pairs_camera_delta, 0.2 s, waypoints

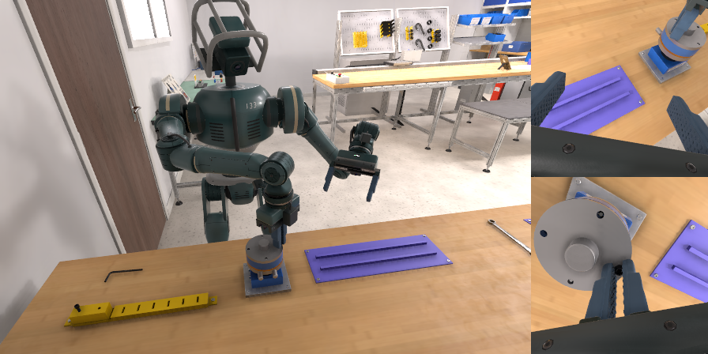R 36 163 682, 4 87 48, 66 -39 64, 9. L 230 41 753, -39 86 -33, -86 -21 47, 110. Base. Camera 604, -4 -87 -48

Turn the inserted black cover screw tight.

R: rotation rx=+1.0 ry=+21.9 rz=+12.1 grip=-9 | L: position x=+0 y=+0 z=+0
